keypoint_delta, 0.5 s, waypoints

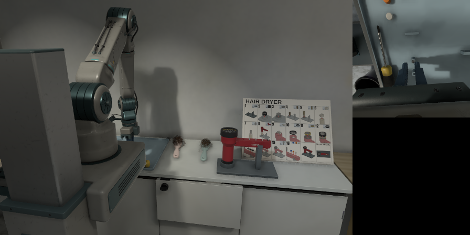R -226 500 1084, 0 100 0, 18 0 98, 14. Base. Camera 557, -1 31 95, 100 2 0

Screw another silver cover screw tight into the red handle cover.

R502524505499500500500500500
